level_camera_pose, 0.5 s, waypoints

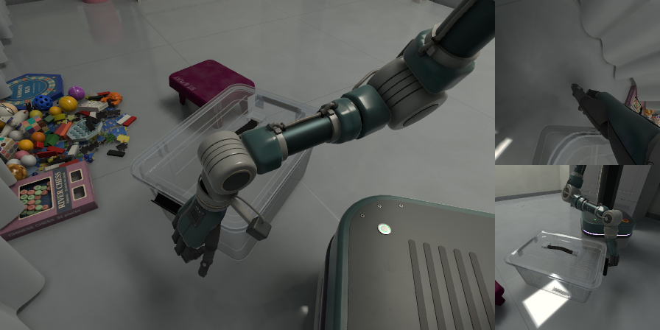R -61 526 322, 23 90 36, -80 39 -46, 0, tips 65 96 80, 23 80 105, 5 84 111, -13 78 105, -31 69 91. Camera 666, 0 71 71, 100 0 0
R485631330523590536420539454000t500500500i500500500m500500500r500500500l500500500

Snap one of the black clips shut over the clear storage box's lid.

R483625328522591535420537454000t501500499l500499500
